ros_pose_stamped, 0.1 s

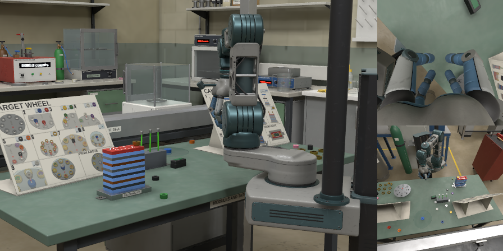R 324 -287 1038, 0 0 -100, -29 -96 0, 43, tips 0 -31 157, 30 0 157, 0 31 158, -30 0 157. Base. Camera -111 1550 1342, 30 -94 -16, -95 -30 1
pose: {position: {x: 0.3243, y: -0.2871, z: 1.0381}, orientation: {x: -0.989, y: 0.149, z: -0.002, w: 0.002}}
gripper: {position: 0.0426}
thumb: {thumb_x: 0.0000, thumb_y: -0.0307, thumb_z: 0.1570}
index: {index_x: 0.0301, index_y: 0.0000, index_z: 0.1572}
middle: {middle_x: 0.0000, middle_y: 0.0309, middle_z: 0.1579}
ring: {ring_x: -0.0301, ring_y: 0.0000, ring_z: 0.1570}
base: {forward: 0.0000, left: 0.0000, turn_left: 0.000}

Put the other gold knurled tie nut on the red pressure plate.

pose: {position: {x: 0.2871, y: -0.3406, z: 1.0304}, orientation: {x: -0.996, y: 0.084, z: -0.001, w: -0.002}}
gripper: {position: 0.0427}
thumb: {thumb_x: 0.0000, thumb_y: -0.0315, thumb_z: 0.1569}
index: {index_x: 0.0310, index_y: 0.0000, index_z: 0.1573}
middle: {middle_x: 0.0000, middle_y: 0.0310, middle_z: 0.1578}
base: {forward: 0.0002, left: 0.0000, turn_left: 0.000}
